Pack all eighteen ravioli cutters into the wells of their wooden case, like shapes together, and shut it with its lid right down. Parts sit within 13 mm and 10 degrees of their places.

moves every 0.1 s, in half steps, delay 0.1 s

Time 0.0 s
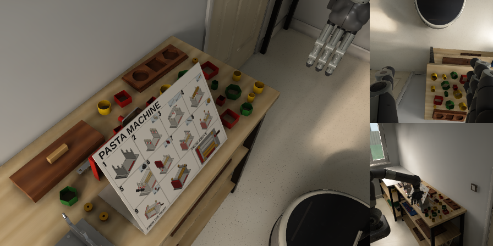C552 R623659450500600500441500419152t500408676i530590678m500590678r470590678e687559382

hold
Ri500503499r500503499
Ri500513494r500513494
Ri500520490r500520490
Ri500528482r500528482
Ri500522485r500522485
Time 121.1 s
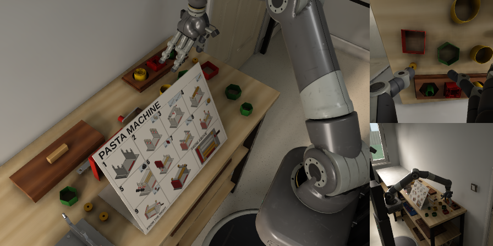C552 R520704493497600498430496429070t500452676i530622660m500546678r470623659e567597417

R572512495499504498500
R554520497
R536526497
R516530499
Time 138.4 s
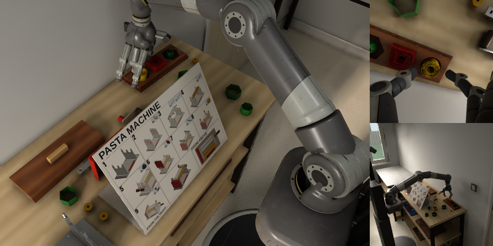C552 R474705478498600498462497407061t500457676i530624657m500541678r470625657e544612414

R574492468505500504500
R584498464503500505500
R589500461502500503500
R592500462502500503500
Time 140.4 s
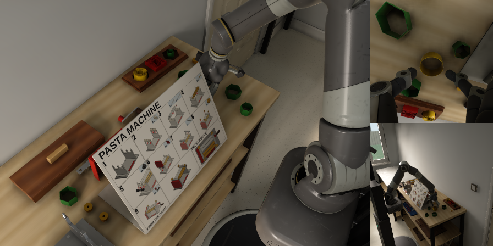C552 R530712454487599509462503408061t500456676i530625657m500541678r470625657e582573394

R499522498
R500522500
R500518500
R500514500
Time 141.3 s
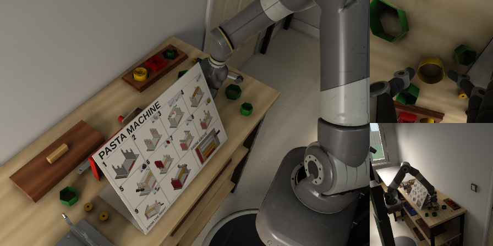C552 R530719454487599509462504407070t500452676i530625657m500546678r470625657e580576398

Rt500510500m500490500
Rt500502500i500498501m500497500r500498502
Rt500502500i500500499m500498500r500500499
Rt500505500i500501499m500495500
Rt500505500i500502499m500495500
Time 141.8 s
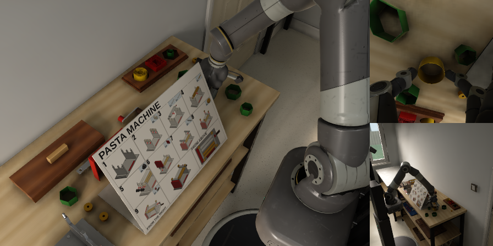C552 R530719454487599509462504407060t500457676i530623658m500540678r470624658e580576398

Rm500495500
Rt500501500i500498502r500504497
R500498500i500496503m500496499r500502498
R500486500i500496503r500501499
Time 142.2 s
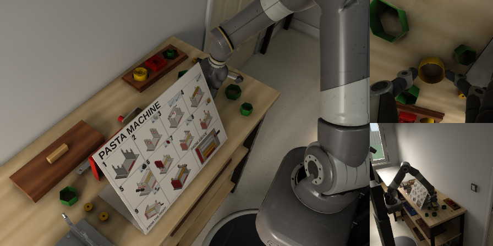C552 R530719454487599509462504407057t500459676i530625657m500539678r470620661e580576398

R500472500i500495504m500497499r500499501
R500454500i500495504r500496503
R497442502
R483446506500498500500i500496503r500498502
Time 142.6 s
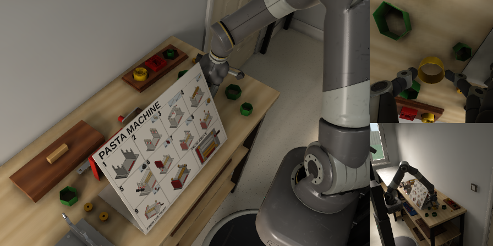C552 R530713454487599510462504407057t500458676i530619661m500538678r470621660e582573394

R468460513499496498500r500497502
R447476524497492499500
R427486531498490501500r500499501
R416490536500490500500r500499500
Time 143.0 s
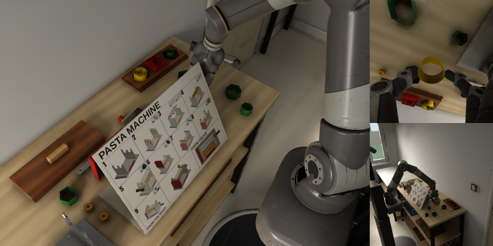C552 R523703457487599509465504406057t500458676i530616664m500538678r470616664e581572392

R407492536500490500500
R406494538500488500500r500499500
R407496539501488502500
R407496539501490502500
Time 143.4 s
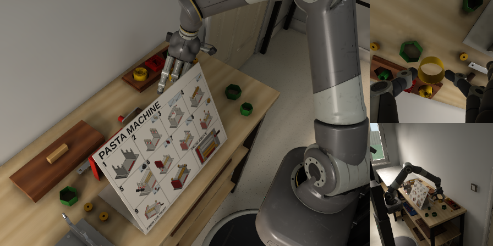C552 R503701465487599507474503404057t500458676i530616664m500538678r470615664e571580401

R407496539503490501500
R411498539503488501500
R416500536501488502500
R433508528501492502500
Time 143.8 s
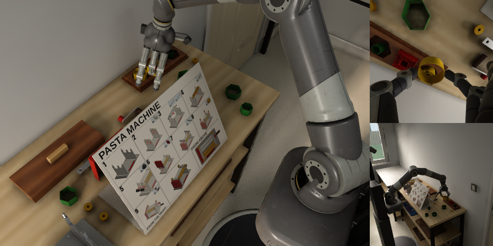C552 R482701474486599506482503402057t500458676i530616664m500538678r470615664e559593410

R452520521501494502500
R470526512
R485528507
R497518502
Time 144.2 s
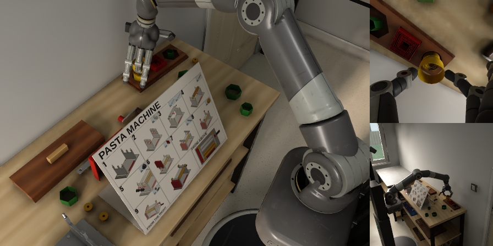C552 R471704479486599505487503401057t500458676i530616664m500538678r470615664e551604414

R500506500
hold
hold
R502502499503500501500
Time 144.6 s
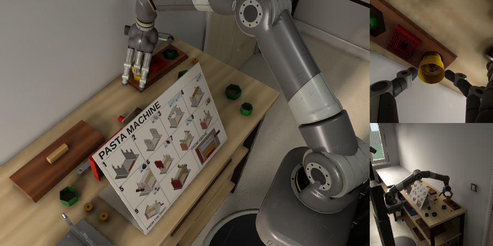C552 R470707479485599505487503401057t500458676i530616664m500538678r470615664e551605415

hold
R502504499501500502500
R500510500
R500514500
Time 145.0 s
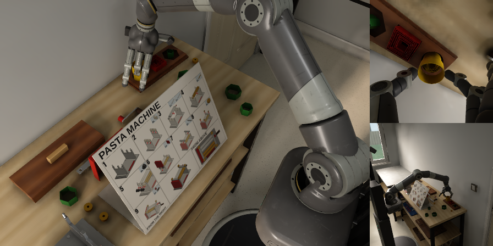C552 R470708479485599506487504401057t500458676i530616664m500538678r470615664e551604414

R499514498
R499516498
R500518500
R500518500
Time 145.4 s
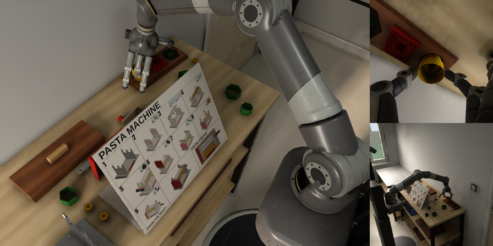C552 R470711479484599506487504401057t500458676i530616664m500538678r470615664e551606415

R500516500
R500512500
R500510500
R502508499
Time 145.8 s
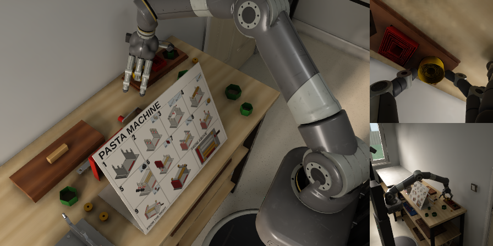C552 R470714479484599506487504401057t500458676i530616664m500538678r470615664e550607416

R502506499
R500504500
hold
hold
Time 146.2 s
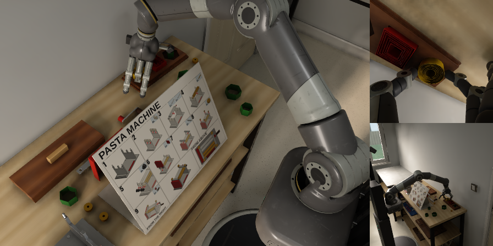C552 R470716479484599506487504401057t500458676i530616664m500538678r470615664e550608416

hold
R500498500m500499500
Rt500499500m500499500
R500498500t500498500m500502500
Rt500497500m500503500
Rt500496500m500505500
Rt500496500i500503498m500505500r500503498
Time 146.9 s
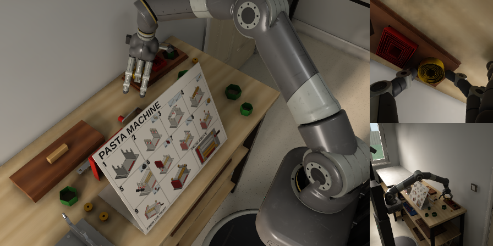C552 R470716479484599506487504401060t500457676i530616664m500540678r470615664e550608416

Ri500506496r500506496
Ri500507495r500507495
Ri500505496r500505496
Ri500503497r500503497
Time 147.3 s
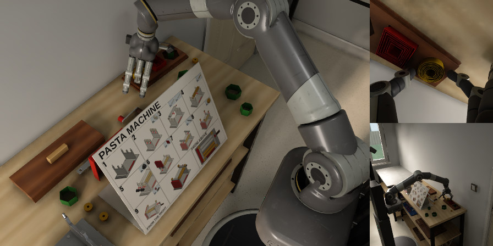C552 R470716479484599506487504401068t500453676i530622659m500544678r470622659e550608416

R500492500
R500476500
R503462498502502499500i500504496
R510452496500506496500
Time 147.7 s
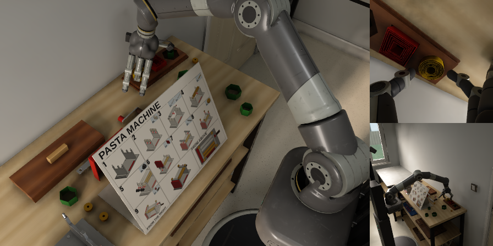C552 R470712479484599507487504401068t500453676i530621660m500545678r470624657e550607416

R518456491499514494500
R528470488496522490500
R534484483495528489500
R537492484494532487500
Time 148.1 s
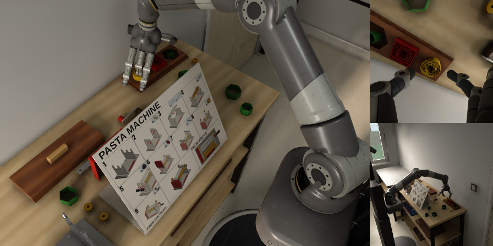C552 R475704477490599507474504403068t500453676i530622660m500545678r470624657e551601412

R541498482493534488500
R542498481493534488500
R542498481493534488500
R542498481492534491500
